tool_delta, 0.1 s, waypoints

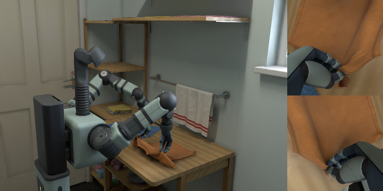R 100 643 1341, -33 82 -47, 48 58 66, 0, tips 13 37 102, 19 48 105, 4 46 104, -10 43 102. L -15 640 1509, -56 82 -15, -79 -58 -21, 0, tips 14 -36 103, 18 -48 105, 3 -47 105, -10 -43 102. Base. Camera 726, 0 25 97, 100 -1 0

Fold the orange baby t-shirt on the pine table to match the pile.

R497507521t502513494i498490495m499498499r500500500 L504492520500500500500t501486494i499510496m500504498r500500500 B500500500
